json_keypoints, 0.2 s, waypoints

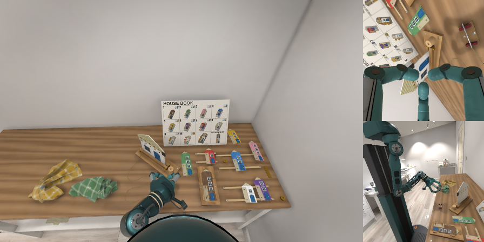R 385 75 201, 71 -1 -71, -35 87 -36, 18, tips 0 -17 136, 15 9 137, -15 9 137. Base. Camera 110 2 850, 69 2 -72, 2 -100 0
{"arm": {"points": [299.8, 75.9, 286.3, 391.2, 58.6, 208.2, 378.0, 91.4, 194.7], "thumb": [0.0, -17.0, 136.3], "index": [15.0, 8.7, 136.6], "middle": [-15.0, 8.6, 136.6]}, "base": [0.0, 0.0, 0.000]}

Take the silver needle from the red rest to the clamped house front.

{"arm": {"points": [299.8, 75.6, 286.3, 391.2, 58.3, 208.2, 377.9, 91.3, 194.6], "thumb": [0.0, -17.2, 136.4], "index": [15.1, 9.0, 136.7], "middle": [-15.1, 9.0, 136.8]}, "base": [0.0, 0.0, 0.043]}
